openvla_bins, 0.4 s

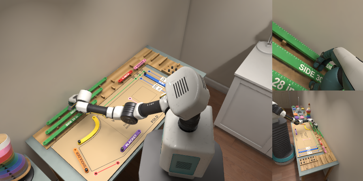R -397 119 1533, -3 65 76, -78 -50 39, 33, tips 15 23 124, 24 71 125, 6 71 125, -10 40 66, -21 39 60. Base. Camera 1248, 0 -66 -75

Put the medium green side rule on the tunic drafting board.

128 128 128 128 128 128 56 128 132 128 128 121 128 128 121 128 128 128 128 128 128 128 128 128 128
